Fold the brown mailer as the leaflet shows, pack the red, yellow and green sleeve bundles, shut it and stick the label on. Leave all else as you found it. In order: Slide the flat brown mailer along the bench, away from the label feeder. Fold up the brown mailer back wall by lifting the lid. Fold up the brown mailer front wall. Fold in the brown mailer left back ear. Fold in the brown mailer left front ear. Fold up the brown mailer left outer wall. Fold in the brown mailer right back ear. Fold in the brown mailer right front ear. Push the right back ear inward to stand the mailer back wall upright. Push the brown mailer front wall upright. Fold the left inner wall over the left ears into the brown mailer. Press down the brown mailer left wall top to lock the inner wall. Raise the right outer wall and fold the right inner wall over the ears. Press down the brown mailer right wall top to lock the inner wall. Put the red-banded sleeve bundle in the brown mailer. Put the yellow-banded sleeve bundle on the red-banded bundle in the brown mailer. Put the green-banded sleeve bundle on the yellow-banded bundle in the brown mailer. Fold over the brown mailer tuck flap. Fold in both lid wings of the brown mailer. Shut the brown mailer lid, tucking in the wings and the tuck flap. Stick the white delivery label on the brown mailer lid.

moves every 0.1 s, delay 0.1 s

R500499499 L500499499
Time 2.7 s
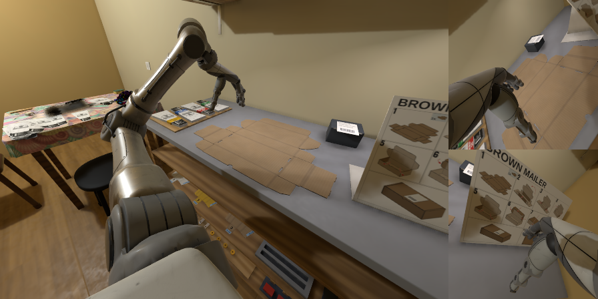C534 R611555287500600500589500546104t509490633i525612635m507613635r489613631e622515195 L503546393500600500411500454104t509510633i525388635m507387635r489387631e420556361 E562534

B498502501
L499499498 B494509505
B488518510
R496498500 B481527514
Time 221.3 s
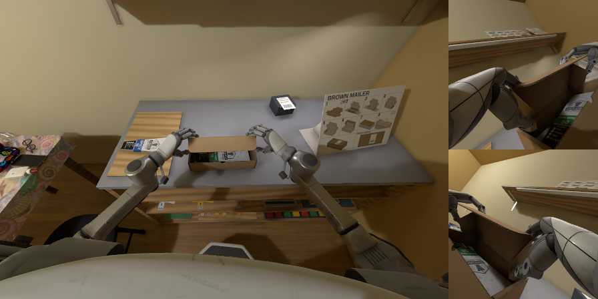C553 R531633362441560554463420548057t513515634i526588635m507587635r489588631e606631248 L464633359555560558467580449057t513486634i525412636m506413635r489412631e385628245 E505553

R501506496507500501500e476514488 L499506495507500500500t500499500i500505500
L500503497
R500500498501500500500 Lt500499499
R500499499i499497500
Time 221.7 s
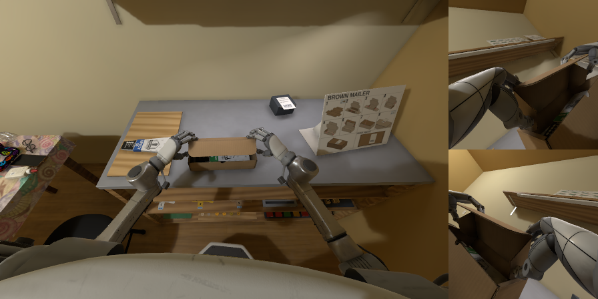C553 R532634361440555559464416541057t513514633i526587635m507587635r489588631e596637242 L463634358555555563467583456057t513486635i525413636m506413635r489412631e396635238 E505553

Li499505499
Rt500501501i499497501 L500500499
hold
L496497499t500498500
L490493500i500503500r500501500
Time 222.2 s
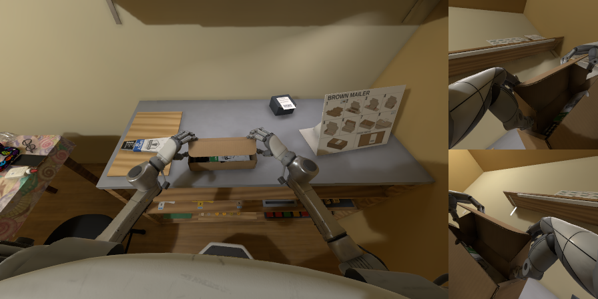C553 R532634361440555559464416541057t513514634i525586636m507587635r489588631e596637242 L463634358555555563467583456057t513486634i524413635m506413635r489412631e396635238 E505553

Ri500499500 L487484498497499498500t501496500i501500500m500503500r500503500
L487473495492497497500t501490499i500504500r500506500
Ri500498499 L487465493488497496500t502477496i500512498m500507499r500502500
L487461492486497495500t500501500i500500501m500500501
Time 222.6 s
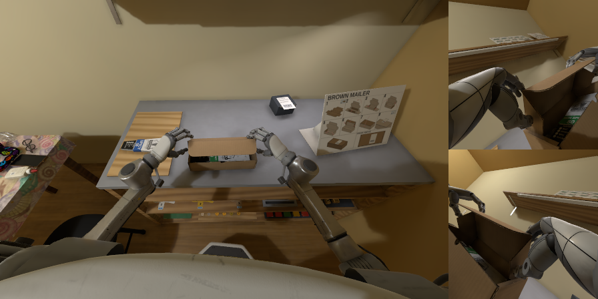C553 R532634361440555559464416541057t513515634i524587636m507587635r489588631e596637242 L459628357555558560469581450050t513482634i525416635m506415635r489415631e386629240 E505553

L493464492484497495500t499506501i500498500m500501500r499500500
L503470492484496494500t498512502i500493501m500498501r500499500
Ri501498500 L513478494484496494500i500498500e469445541
L522484495483496495500e481453547
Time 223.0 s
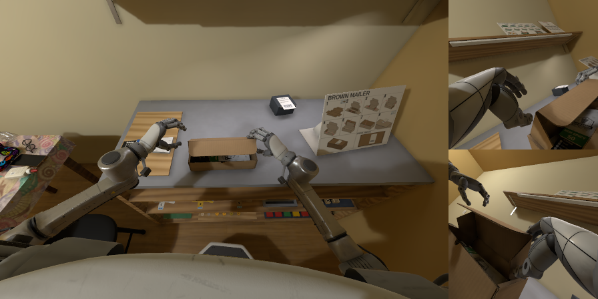C553 R532634361441555559464416541056t513515634i524587635m507587635r489588631e596637242 L457613354558566547480568429048t513481634i525417635m506417636r489416631e358598257 E505553

L526488497483496495500e493466547
L528490497483496494500
L528491496482496494500r500501500
Rt500500499 L529493496482496495500
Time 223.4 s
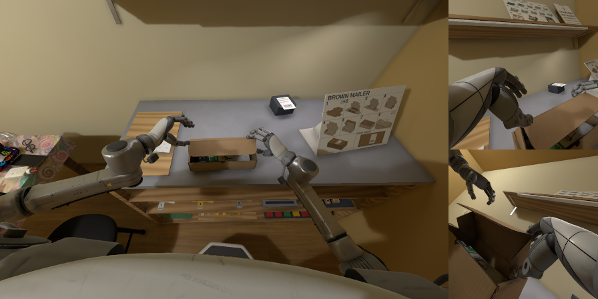C553 R532634361441555559464416541056t513515634i525587635m507587635r489588631e596637242 L467609352561571534489551415050t513482634i525416636m506416636r489415631e357589271 E505553

L530497498483496495500
L531502500483496495500e521505537
L532506501482496495500e524506537
L531509502482496495500e526510532
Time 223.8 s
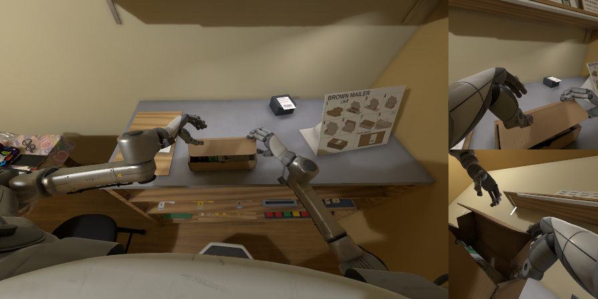C553 R532634361441555559464416541057t513514633i525587635m507587635r489588631e596637242 L480608351566573519498527404050t513482634i525416636m506416636r489416631e364589287 E505553

L527510502486497495500e524512524
Rt500501501 L522510502490498496500
L516512504494499498500
L512513505
